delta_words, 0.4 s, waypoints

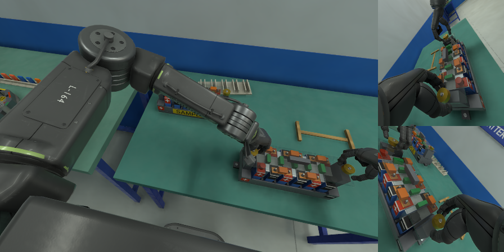R 471 489 185, 0 100 -2, -20 2 98, 35, tips 12 16 104, 20 63 105, 6 63 105, -8 34 53, -18 33 49. L 199 488 244, -1 100 -1, -95 -2 -30, 34, tips 13 -16 104, 20 -63 105, 5 -63 105, -8 -34 52, -18 -33 48. Base. Head 12 55. Camera 1469, 0 82 57, 100 0 0

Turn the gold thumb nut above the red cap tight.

R up 1 away 2 tipaway 1 ccw 51 close 2t500502500i500498500m500498500r500500502l500500501 L right 3 up 1 away 1 tipaway 1 ccw 34 tipright 1 close 9t500496500i500505500m501504500r500500502l501501501 B500500500 E501500
